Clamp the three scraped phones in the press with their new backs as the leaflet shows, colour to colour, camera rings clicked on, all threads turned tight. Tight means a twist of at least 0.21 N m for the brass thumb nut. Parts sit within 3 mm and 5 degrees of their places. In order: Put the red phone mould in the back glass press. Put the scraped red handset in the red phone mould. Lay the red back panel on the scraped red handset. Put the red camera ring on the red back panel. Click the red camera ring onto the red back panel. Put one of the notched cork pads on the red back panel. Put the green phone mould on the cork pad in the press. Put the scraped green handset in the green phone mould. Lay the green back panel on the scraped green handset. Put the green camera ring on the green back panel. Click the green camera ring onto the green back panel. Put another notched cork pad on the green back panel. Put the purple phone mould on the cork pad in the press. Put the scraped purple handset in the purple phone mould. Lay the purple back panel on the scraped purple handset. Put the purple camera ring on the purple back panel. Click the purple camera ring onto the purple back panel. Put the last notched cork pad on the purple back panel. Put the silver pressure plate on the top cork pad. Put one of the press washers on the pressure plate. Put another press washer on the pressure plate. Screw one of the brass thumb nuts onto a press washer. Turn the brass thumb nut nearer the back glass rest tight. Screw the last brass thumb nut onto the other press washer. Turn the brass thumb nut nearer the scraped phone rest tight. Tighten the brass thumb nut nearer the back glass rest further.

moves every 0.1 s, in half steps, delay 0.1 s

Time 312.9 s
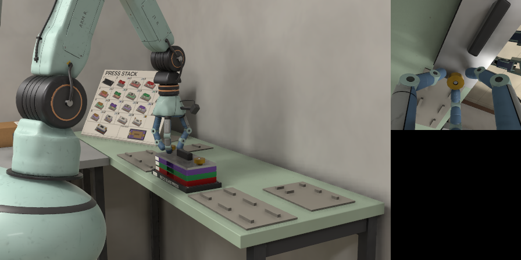C510 R480573599500600499410500457039t500472647i524514646m476513646e443444557

hold
hold
Rt500506500i495497500m505498500
Rt500503499i497499499m502499499
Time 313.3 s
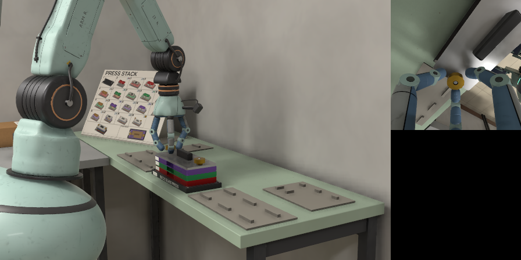C510 R480573599500600499419500441039t500472646i524513646m476513646e443444557

Rt500509496i488493495m512494495
Rt500504500i496498500m504498500
Rt500502502i501501502m501499502
R500500500500508500500t500502500i494497498m504498499
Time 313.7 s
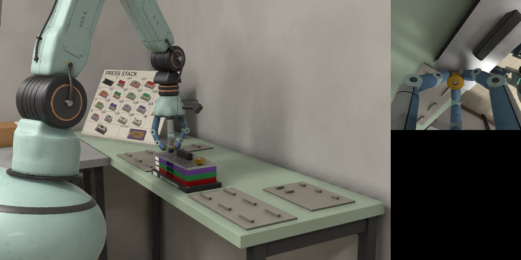C510 R480573599500600499419500441027t500479646i518511646m482510645e443444557

R500502500500546500500t500511494i483490490m516491491
R500502500500588500500t500520488i474485482m525485482
R500500500500606500500i476486484
R500498500500612500500t500518490i477487485m522485484
